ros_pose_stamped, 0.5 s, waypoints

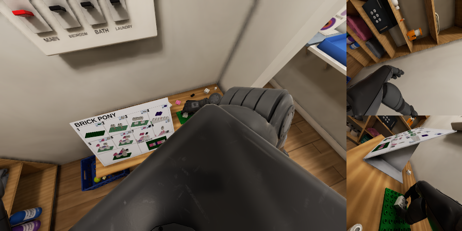R 241 -359 771, 26 7 -96, 67 71 24, 13, tips 18 29 124, 14 69 125, 6 45 63, -10 43 56, -22 42 51. L 533 358 1128, 97 -21 14, -25 -88 40, 96, tips 15 12 123, 21 -106 124, 4 -106 125, -13 -107 122, -28 -104 102. Base. Head -44 62. Camera 35 -43 1438, 34 -33 -88, -69 -72 0
right_pose: {position: {x: 0.2407, y: -0.3594, z: 0.7706}, orientation: {x: 0.374, y: 0.917, z: 0.084, w: 0.108}}
right_gripper: {position: 0.0126}
right_thumb: {thumb_x: 0.0181, thumb_y: 0.0292, thumb_z: 0.1237}
right_index: {index_x: 0.0143, index_y: 0.0689, index_z: 0.1251}
right_middle: {middle_x: 0.0064, middle_y: 0.0447, middle_z: 0.0625}
right_ring: {ring_x: -0.0099, ring_y: 0.0434, ring_z: 0.0556}
right_little: {little_x: -0.0216, little_y: 0.0416, little_z: 0.0510}
left_pose: {position: {x: 0.5326, y: 0.3575, z: 1.1281}, orientation: {x: 0.654, y: 0.066, z: 0.717, w: 0.232}}
left_gripper: {position: 0.0960}
left_thumb: {thumb_x: 0.0151, thumb_y: 0.0120, thumb_z: 0.1231}
left_index: {index_x: 0.0211, index_y: -0.1057, index_z: 0.1242}
left_middle: {middle_x: 0.0040, middle_y: -0.1062, middle_z: 0.1253}
left_ring: {ring_x: -0.0125, ring_y: -0.1069, ring_z: 0.1215}
left_little: {little_x: -0.0281, little_y: -0.1044, little_z: 0.1022}
base: {forward: 0.0000, left: 0.0000, turn_left: 0.000}
head: {pan: -0.768, tilt: 1.081}

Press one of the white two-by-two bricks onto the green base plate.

right_pose: {position: {x: 0.2393, y: -0.3608, z: 0.7566}, orientation: {x: 0.374, y: 0.917, z: 0.084, w: 0.106}}
right_gripper: {position: 0.0004}
right_thumb: {thumb_x: 0.0172, thumb_y: 0.0557, thumb_z: 0.1139}
right_index: {index_x: 0.0197, index_y: 0.0386, index_z: 0.1140}
right_middle: {middle_x: 0.0064, middle_y: 0.0448, middle_z: 0.0633}
right_ring: {ring_x: -0.0100, ring_y: 0.0437, ring_z: 0.0554}
right_little: {little_x: -0.0210, little_y: 0.0408, little_z: 0.0518}
left_pose: {position: {x: 0.5326, y: 0.3575, z: 1.1281}, orientation: {x: 0.655, y: 0.066, z: 0.716, w: 0.232}}
base: {forward: 0.0000, left: -0.0002, turn_left: 0.000}
head: {pan: -0.766, tilt: 1.080}
